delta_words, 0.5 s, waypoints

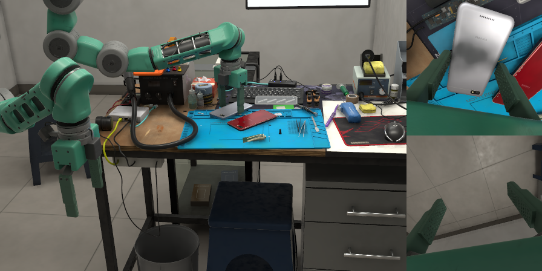R -270 565 960, 0 100 0, 26 0 97, 104. L 62 685 1705, 0 100 0, 68 0 -73, 74. Base. Camera 707, -2 42 91, 100 5 0

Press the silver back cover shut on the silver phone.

R right 0 L left 1 up 2 away 1 tipaway 0 open 3 B500500500
